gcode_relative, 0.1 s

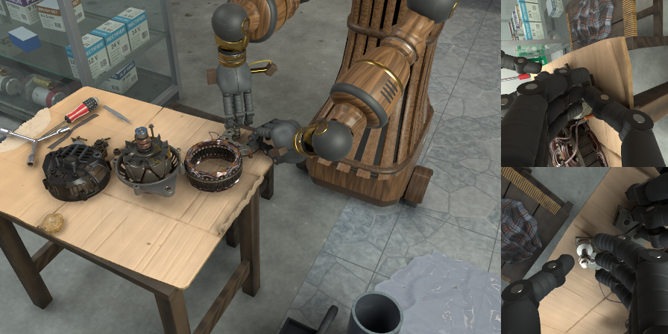R 491 -196 557, 1 0 -100, 72 69 1, 22, tips 0 -20 145, 23 19 146, 0 19 147, -23 19 147. L 513 -112 526, -30 -79 -54, 20 50 -84, 0, tips 0 7 144, 23 -4 146, 0 -8 147, -23 -8 147. Camera 1271 288 1242, -64 -37 -68, -48 88 -2

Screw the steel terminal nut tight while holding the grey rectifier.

T1 G91 G1 X0.4 Y0.0 Z-0.1 A0.1 B0.1 C10.9 S22.5
